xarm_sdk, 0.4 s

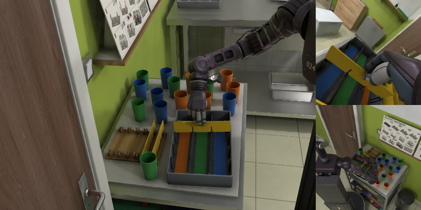R 332 -276 114, 5 14 -99, 56 82 15, 0, tips 13 35 103, 20 44 105, 6 45 104, -8 31 50, -18 33 46. Base. Camera 853 617 934, -30 -76 -58, -91 42 -7
arm.set_servo_cartesian([332.4, -275.7, 113.8, 171.6, -2.0, 146.1])
arm.set_gripper_position(0)
arm.move_thumb(12.5, 34.9, 103.4)
arm.move_index(19.7, 43.8, 105.3)
arm.move_middle(5.7, 44.5, 104.5)
arm.move_ring(-8.3, 31.3, 49.6)
arm.move_little(-18.0, 33.4, 45.5)
base.move(0.0, 0.0, 0.0)

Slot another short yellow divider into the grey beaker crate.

arm.set_servo_cartesian([333.7, -277.0, 105.7, 171.7, -1.9, 146.1])
arm.move_thumb(17.4, 65.8, 84.4)
arm.move_index(14.8, 25.8, 96.1)
arm.move_middle(3.5, 29.6, 95.6)
arm.move_ring(-8.4, 31.2, 49.3)
arm.move_little(-17.7, 33.4, 45.6)
base.move(-0.1, 0.0, 0.0)
